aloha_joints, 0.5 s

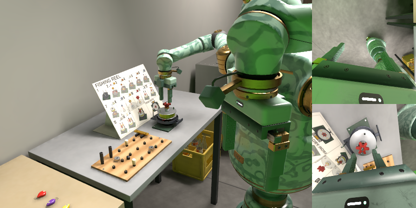R joints 82 116 -91 119 -118 90 128, 228 -554 151, 1 -1 -100, -47 88 -1, 47. L joints -3 133 18 105 164 -102 55, 389 372 401, 0 0 -100, 0 -100 0, 110. Torso joints 364. Base. Camera 639 707 670, -25 -89 -38, -96 29 -4
[-0.053, 2.313, 0.319, 1.828, 2.861, -1.788, 0.962, 1.00, 1.440, 2.030, -1.589, 2.069, -2.059, 1.570, 2.228, 0.43, 0.364, 0.000, 0.000, 0.000]

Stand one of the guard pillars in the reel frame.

[-0.053, 2.312, 0.318, 1.827, 2.861, -1.788, 0.962, 1.00, 1.395, 1.684, -1.486, 2.023, -2.132, 1.665, 2.380, 0.20, 0.364, 0.000, 0.000, 0.000]
